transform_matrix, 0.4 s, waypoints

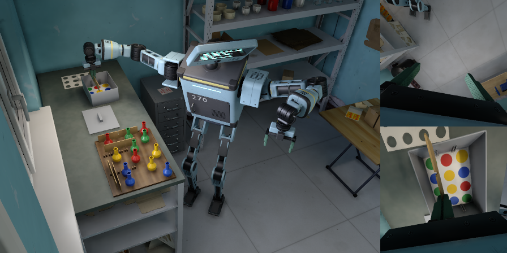R 72 -826 154, -3 -3 -100, -77 63 0, 2. L 378 456 262, 0 0 -100, 0 100 0, 110. Base. Camera 1674 485 1376, -72 -27 -64, -38 93 3
right matrix: -0.633 -0.774 -0.026 0.072 -0.773 0.634 -0.031 -0.826 0.040 0.001 -0.999 0.154; gripper: 0.002
left matrix: -1.000 0.000 -0.001 0.378 0.000 1.000 0.000 0.456 0.001 0.000 -1.000 0.262; gripper: 0.110
base: 0.000 0.000 0.000

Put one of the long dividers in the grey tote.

right matrix: -0.636 -0.772 -0.007 0.073 -0.772 0.636 -0.005 -0.826 0.008 0.002 -1.000 0.103; gripper: 0.000
